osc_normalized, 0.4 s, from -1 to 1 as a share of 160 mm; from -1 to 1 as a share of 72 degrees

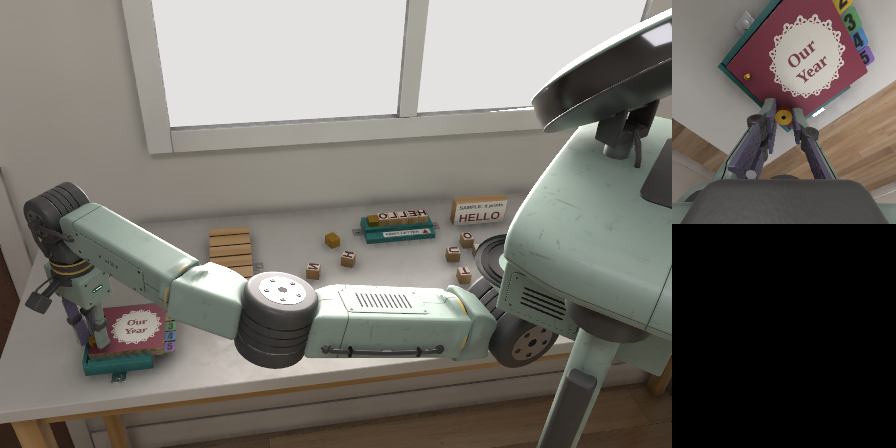R 804 314 62, 0 0 -100, -100 -4 0, 20. Base. Camera 81 703 815, 44 -68 -58, -83 -56 2

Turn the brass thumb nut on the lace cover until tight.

[-0.002, 0.000, 0.000, 0.000, 0.000, -0.658, 1.00, 0.000, 0.000, 0.000]
